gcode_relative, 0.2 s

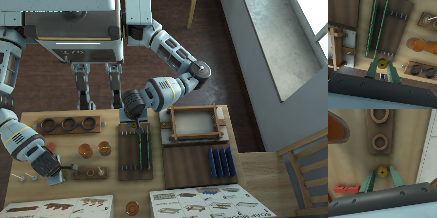R 610 -113 819, -1 0 -100, 98 19 -1, 42. L 446 211 959, 0 0 -100, 1 -100 0, 26. Base. Camera 853 200 1914, -44 14 -88, 9 99 11

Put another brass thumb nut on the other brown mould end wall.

T1 G91 G1 X0.3 Y-0.4 Z-5.3
T2 G91 G1 X0.0 Y0.0 Z0.0 A0.0 B0.0 C0.0 S0.0
